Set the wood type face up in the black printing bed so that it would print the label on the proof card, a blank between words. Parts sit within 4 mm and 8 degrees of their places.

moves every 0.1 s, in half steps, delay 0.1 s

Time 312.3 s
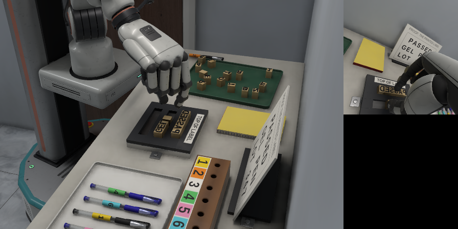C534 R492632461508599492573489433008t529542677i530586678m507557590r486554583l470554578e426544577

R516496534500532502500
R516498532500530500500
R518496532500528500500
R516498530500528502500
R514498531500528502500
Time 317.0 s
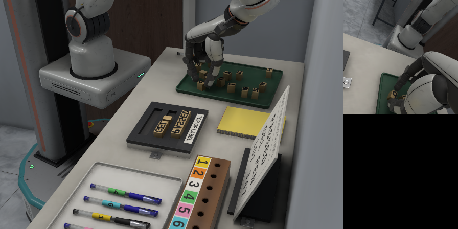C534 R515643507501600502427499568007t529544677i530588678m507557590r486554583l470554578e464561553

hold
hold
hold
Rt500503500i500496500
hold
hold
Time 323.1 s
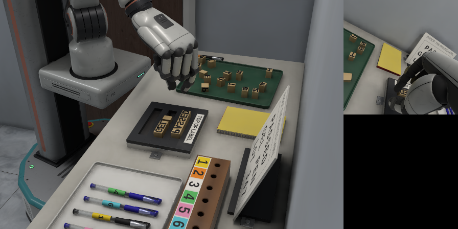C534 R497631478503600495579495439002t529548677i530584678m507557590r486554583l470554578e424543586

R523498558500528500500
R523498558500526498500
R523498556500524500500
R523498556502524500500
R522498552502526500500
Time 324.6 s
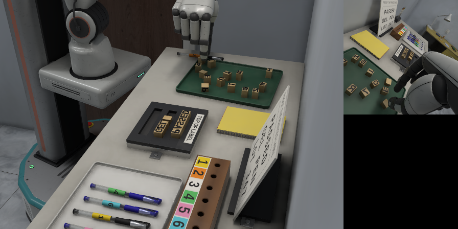C534 R516631524498600492467492406002t529548677i530584678m507557590r486554583l470554578e423543588

R525512562504568502500
R523516556504560504500
R517520542504546504500
R511524529506534501500
R504522518506522499500
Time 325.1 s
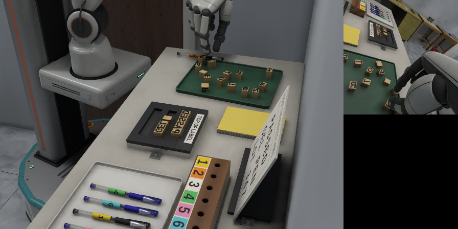C534 R521634538494600494423491437002t529548677i530584678m507557590r486554583l470554578e448546584

hold
R498502502
hold
hold
hold
R498498498
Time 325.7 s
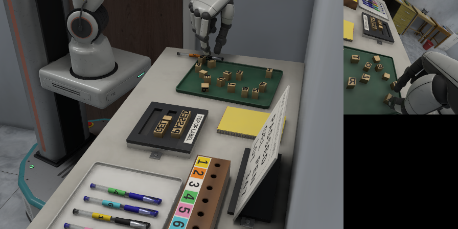C534 R522637540493600497419493442002t529548677i530584678m507557590r486554583l470554578e452548583

R496498496
hold
hold
hold
Rt500496500i500504500
hold
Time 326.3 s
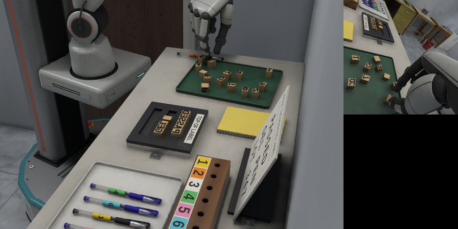C534 R522637540493600497419493442002t529548677i530584678m507557590r486554583l470554578e451548583

hold
hold
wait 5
R498512500
R498526500498502502500
R498528500
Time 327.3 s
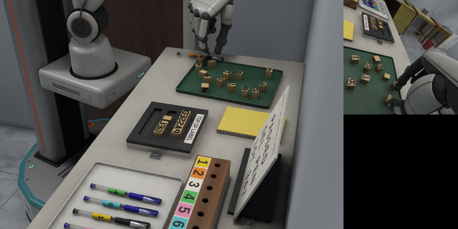C534 R522638540493600497419493442008t528544677i530588678m507557590r486554583l470554578e452548583

R500522500
R498514500
R498508500
R498504500
hold
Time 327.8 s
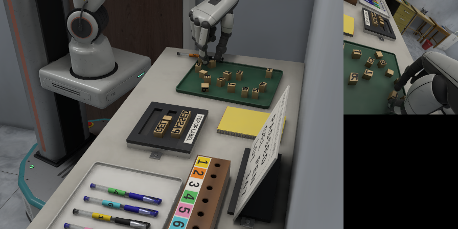C534 R522643540492600496419491443008t528544677i530588678m507557590r486554583l470554578e454549582

hold
R498500498
hold
hold
R498498500t500504500i500496500
hold
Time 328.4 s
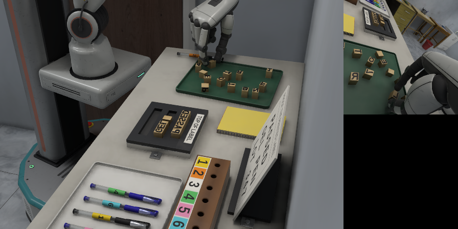C534 R522644540492600496419491443008t528544677i530588678m507557590r486554583l470554578e454549582

hold
Rt500502499
Rt500503499i500497499
Rt500504498i501496498
Rt501505498i501495498
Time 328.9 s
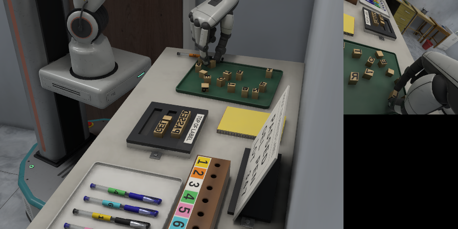C534 R522644540492600496419491443003t528547677i530585679m507557590r486554583l470554578e454549582

Ri500495498
Rt502506499
hold
hold
R498482500
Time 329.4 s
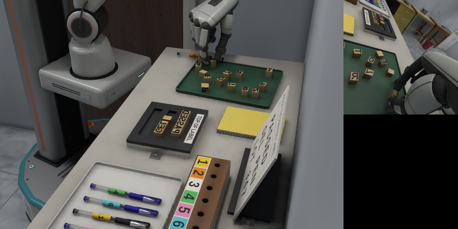C534 R522644540492600496419491443002t529547677i530584678m507557590r486554583l470554578e454549582

R496462498500496500500
R490446485500482500500
R482440468500464500500
R467450441500444500500
R457466420500428500500
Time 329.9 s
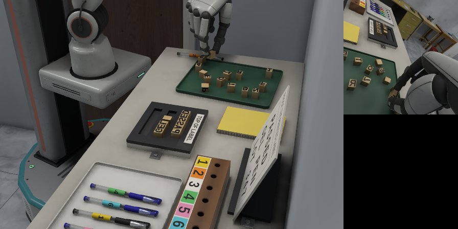C534 R520634536493600495428492432002t530547677i530585678m507557590r486554583l470554578e446546583

R454482419500422500500
R459490424498424498500
R462496430498426498500
R464498436498428498500
R467498441498434498500
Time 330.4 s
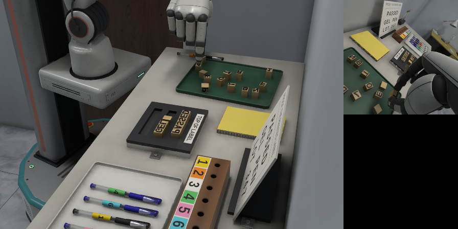C534 R510629515497600494489494401002t530547677i530585678m507557590r486554583l470554578e417543590

R467498443498444498500
R467500441498452496500
R469500439498460496500
R468498435498468496500
R466498435498474498500
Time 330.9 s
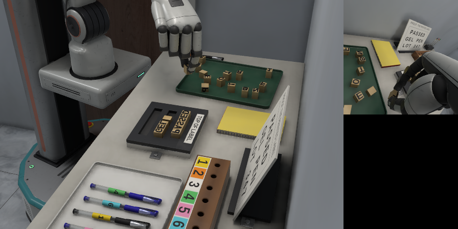C534 R501629499501600494540494409002t530547677i530585678m507557590r486554583l470554578e409545600

R466498433498478498500
R466498433498478498500
R466500435498478498500
R466500433498478498500
R466500431498476500500
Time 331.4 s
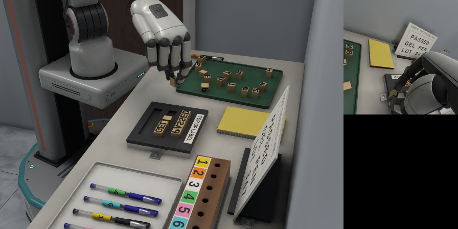C534 R493629481503600494560493421002t530547677i530585678m507557590r486554583l470554578e418543597

R466500431498474500500
R464500430498468500500
R463502428498464500500
R461508424500460498500
R461516426500458500500
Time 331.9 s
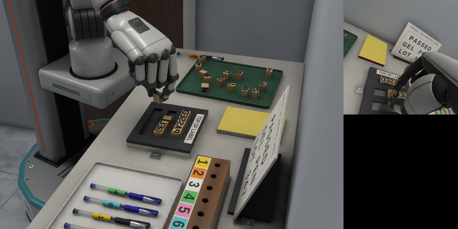C534 R483629462505600494580493440002t530547677i530585678m507557590r486554583l470554578e425543578

R469526439498462500500
R479534458498472500500
R490532481500486500500
R496526496
R500514502
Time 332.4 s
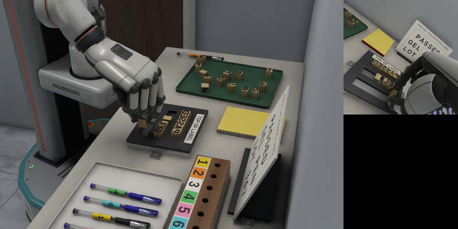C534 R476636448506600496594493466002t530547677i530585678m507557590r486554583l470554578e427549556

hold
hold
hold
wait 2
R500498504
R502498504
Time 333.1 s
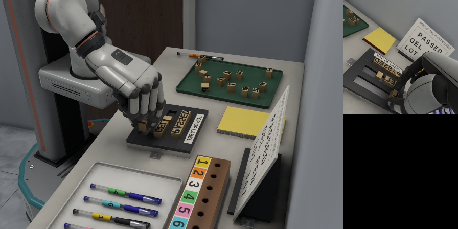C534 R477638448506600496594493466002t530547677i530585678m507557590r486554583l470554578e427549556

hold
R500498502
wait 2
R496502500500494500500
R494504499498490500500
R498504496
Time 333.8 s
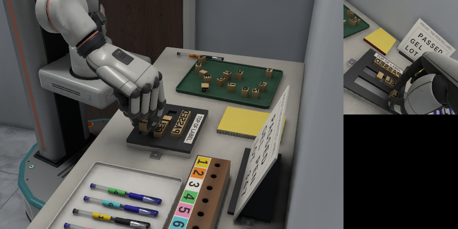C534 R477638448506600496594493468002t530547677i530585678m507557590r486554583l470554578e427549555

R500502498500498500500
R502502500
R500502502
R498502502497500494500
R494502503497500488500
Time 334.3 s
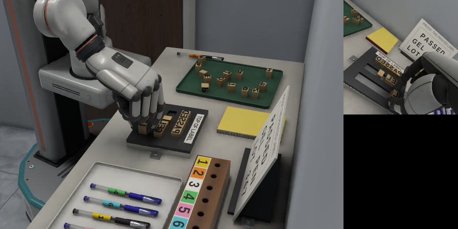C534 R476640447506600496595493471002t530547677i530585678m507557590r486554583l470554578e427550553

R494500501497500490500
hold
hold
hold
Rt502490500i500503500
Rt504487499i500505500
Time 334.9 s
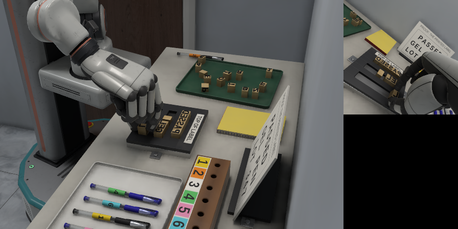C534 R476640447512599494595487471002t530547677i530585678m507557590r486554583l470554578e426550554

Rt505487499i500506500
Rt500497500i500501500
Rt497505501i500498501
Rt496507501i499494500
Ri500497500
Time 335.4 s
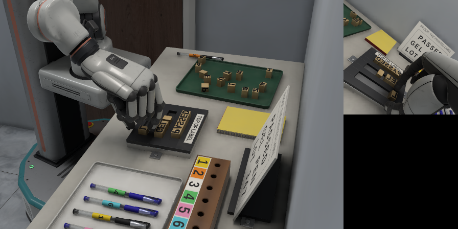C534 R476640447512599494595487471015t532537677i530588678m507557590r486554583l470554578e426550554

hold
Rt499501500i500502500
Ri500502500
hold
Ri500500501
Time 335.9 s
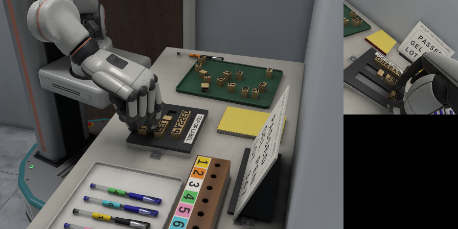C534 R476640447512599494595487471009t530541677i530587678m507557590r486554583l470554578e426550554

Ri500499500
R500496502
R500490502
R500478502
R503468506
R517468524508496499500
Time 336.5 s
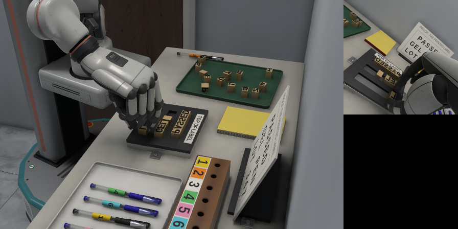C534 R476638447512599494595487471009t529542677i530586678m507557590r486554583l470554578e426549554

R534476546516494498500
R550484563522492497500
R557490572526490497500
R557496572530488497500
R554498568532488496500
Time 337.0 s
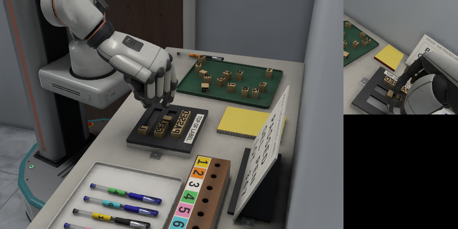C534 R486633461513599509596489475009t529542677i530586678m507557590r486554583l470554578e428548557

R554500566534488496500
R554502566534488496500
R554504568534488498500
R554504566534488498500
R554508566532488498500
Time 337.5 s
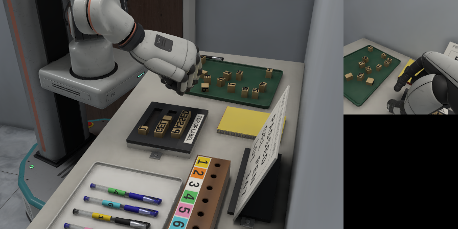C534 R501633481513591539598493483009t529542677i530586678m507557590r486554583l470554578e432551553

R552512565528490499500
R547516559522492499500
R538522546518494498500
R524524531514496498500
R512524519508498499500
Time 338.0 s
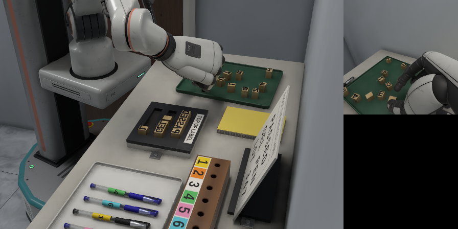C534 R514636498508580560600496491009t529542677i530586678m507557590r486554583l470554578e439554548

R505514507
R500504504
hold
hold
hold
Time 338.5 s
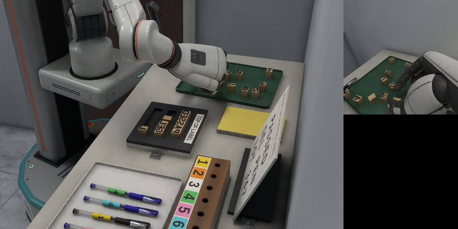C534 R516639501508577563600496492009t529542677i530586678m507557590r486554583l470554578e440555547

hold
R498498500
hold
hold
hold
Rt499502500i500502500
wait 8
R498512500502500500500
R498526498
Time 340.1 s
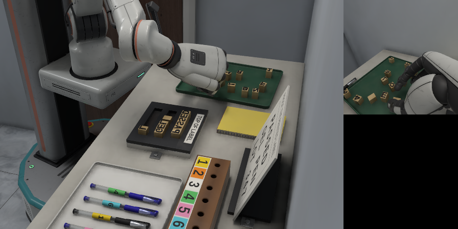C534 R516639500508577563600496492008t529544677i530588678m507557590r486554583l470554578e440555547

R498528498
R498522500
R500514500
R500510500
hold
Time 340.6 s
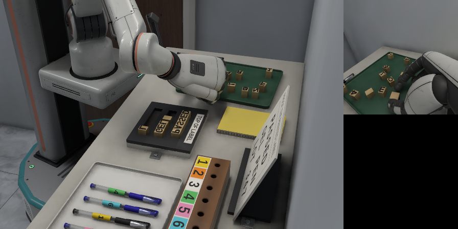C534 R516646500508577564600497492008t529544677i530588678m507557590r486554583l470554578e441557544

R498502502
hold
hold
hold
Rt500504500i500496500
hold
